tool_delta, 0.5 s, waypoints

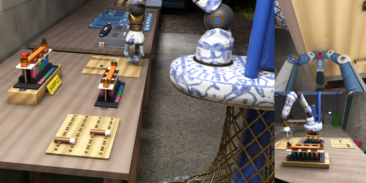R 14 526 1630, 0 100 2, -73 -1 69, 8, tips 0 -13 146, 10 6 146, -10 6 146. Base. Camera 557, 2 39 92, 100 -5 0

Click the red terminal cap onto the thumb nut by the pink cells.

R614434410500501440492t500511494i486491491m515492491 B500500500
